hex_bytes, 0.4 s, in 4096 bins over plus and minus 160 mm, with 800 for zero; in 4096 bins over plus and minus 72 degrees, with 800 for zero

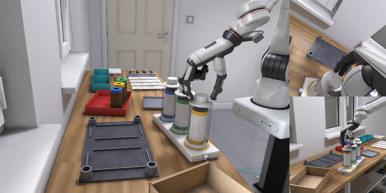R 204 260 773, 2 100 2, -100 2 7, 57, tips 21 28 176, 34 105 178, 9 106 178, -14 57 94, -31 55 85. Base. Camera 484, 1 33 94, 100 -3 0

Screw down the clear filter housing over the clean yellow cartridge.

8077FE80F8017FD59C955800800800800800800800800800800800800800800800800800800
